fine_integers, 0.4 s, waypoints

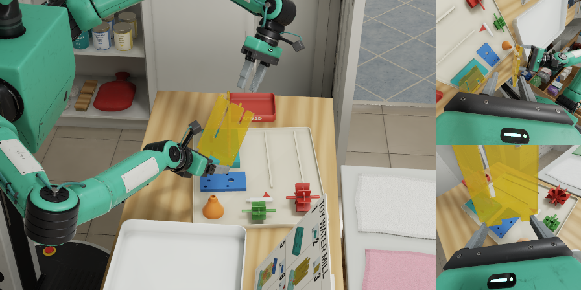R 578 -46 993, 41 71 -57, 87 -50 1, 94. L 654 86 1156, -29 -49 -83, -47 -68 56, 46. Base. Camera 902 -1494 2187, -16 78 -61, 98 20 -1
57796,-4606,99287,-21133,-12304,-11083,9392,65400,8594,115591,24412,-7470,-1839,4578,0,0,0

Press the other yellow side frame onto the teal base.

57844,-4586,99283,-21124,-12292,-11092,8397,65298,8432,115377,24568,-6640,-2088,4578,-4,6,3
